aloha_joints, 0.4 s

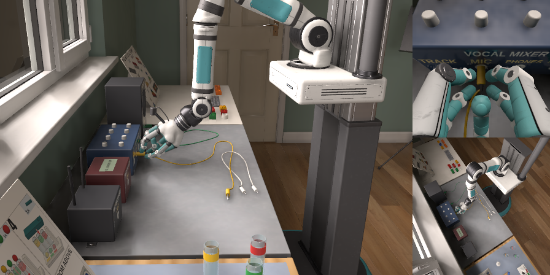R joints -2 56 122 9 -46 144, 619 -3 785, 74 -8 -67, -60 -53 -60, 26, tips 0 -26 147, 23 -8 147, 9 13 147, 12 -17 93, -16 -5 147. Torso joints 721. Base. Camera 625 1409 1357, -14 -93 -35, -99 15 1
[-0.041, 0.972, 2.124, 0.150, -0.799, 2.506, 0.17, 0.000, -0.026, 0.147, 0.023, -0.008, 0.147, 0.009, 0.013, 0.147, 0.012, -0.017, 0.093, -0.016, -0.005, 0.147, 0.721, 0.000, 0.000, 0.000]

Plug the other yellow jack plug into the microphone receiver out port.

[-0.039, 0.902, 2.270, 0.014, -0.879, 2.522, 0.17, 0.000, -0.026, 0.147, 0.023, -0.007, 0.147, 0.009, 0.013, 0.147, 0.012, -0.017, 0.093, -0.015, -0.005, 0.147, 0.721, 0.000, 0.000, 0.000]
